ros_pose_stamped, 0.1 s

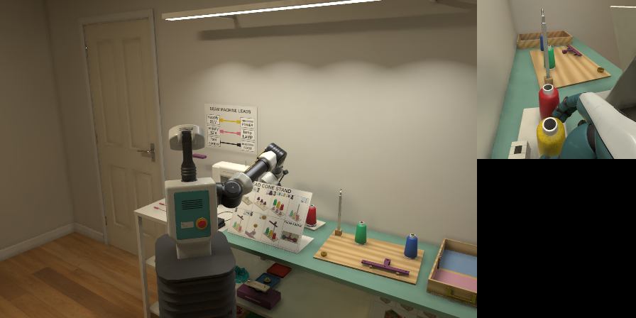R 374 -628 99, 13 -59 -80, -98 -21 0, 58, tips 15 10 125, 24 83 125, 7 84 125, -10 41 64, -22 40 58. Base. Camera -1487 107 912, 94 -20 -26, -21 -98 -2
pose: {position: {x: 0.3736, y: -0.6280, z: 0.0989}, orientation: {x: 0.737, y: -0.597, z: 0.247, w: 0.200}}
gripper: {position: 0.0584}
thumb: {thumb_x: 0.0150, thumb_y: 0.0102, thumb_z: 0.1246}
index: {index_x: 0.0238, index_y: 0.0833, index_z: 0.1252}
middle: {middle_x: 0.0068, middle_y: 0.0839, middle_z: 0.1250}
ring: {ring_x: -0.0097, ring_y: 0.0406, ring_z: 0.0641}
little: {little_x: -0.0216, little_y: 0.0395, little_z: 0.0583}
base: {forward: 0.0000, left: 0.0000, turn_left: 0.000}

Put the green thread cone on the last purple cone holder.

pose: {position: {x: 0.3719, y: -0.6179, z: 0.1147}, orientation: {x: 0.737, y: -0.597, z: 0.247, w: 0.200}}
gripper: {position: 0.0582}
thumb: {thumb_x: 0.0150, thumb_y: 0.0099, thumb_z: 0.1246}
index: {index_x: 0.0238, index_y: 0.0839, index_z: 0.1252}
middle: {middle_x: 0.0067, middle_y: 0.0845, middle_z: 0.1250}
ring: {ring_x: -0.0097, ring_y: 0.0407, ring_z: 0.0650}
little: {little_x: -0.0216, little_y: 0.0396, little_z: 0.0591}
base: {forward: 0.0000, left: 0.0000, turn_left: 0.001}
